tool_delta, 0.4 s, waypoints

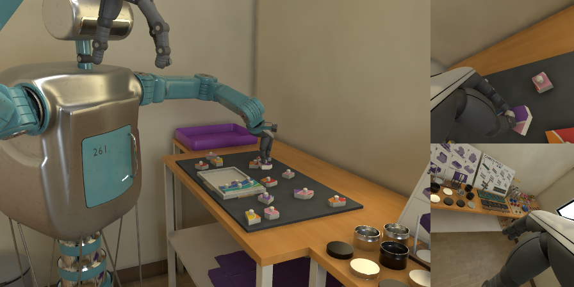R -125 22 558, 0 100 0, 91 0 -41, 96, tips 15 -12 123, 21 106 124, 4 106 125. L 181 414 1314, 0 100 0, -47 0 -88, 2, tips 15 -34 125, 16 -58 126, 7 -44 66. Base. Camera 496, 0 26 97, 100 0 0

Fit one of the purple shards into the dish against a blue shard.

R499499500500500500500 L476555487499500579498t500491498i501508498m500499496 B500500500
